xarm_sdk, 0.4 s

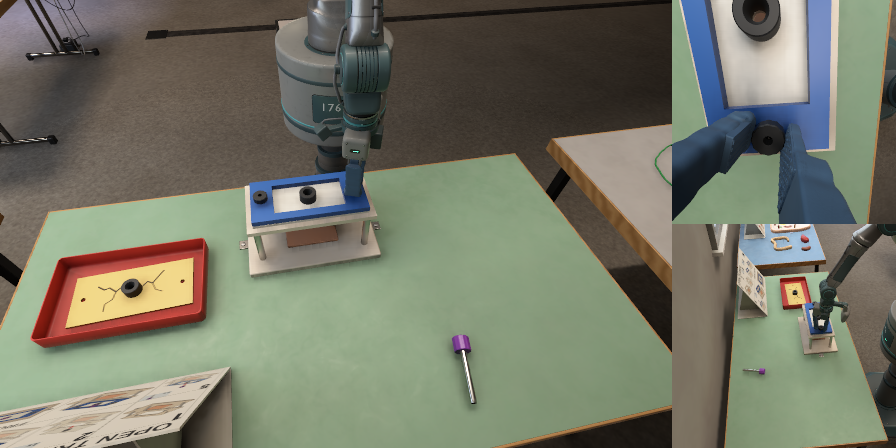R 503 13 157, 0 -1 -100, -97 24 0, 28. Base. Camera 1069 -74 695, -64 5 -77, 7 100 1
arm.set_servo_cartesian([503.0, 12.6, 156.6, -179.9, -0.4, -103.9])
arm.set_gripper_position(268)
base.move(0.0, 0.0, 0.0)

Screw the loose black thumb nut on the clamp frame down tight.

arm.set_servo_cartesian([511.8, 21.9, 157.4, -180.2, 0.5, -157.9])
arm.set_gripper_position(3)
base.move(0.0, -0.1, 0.0)
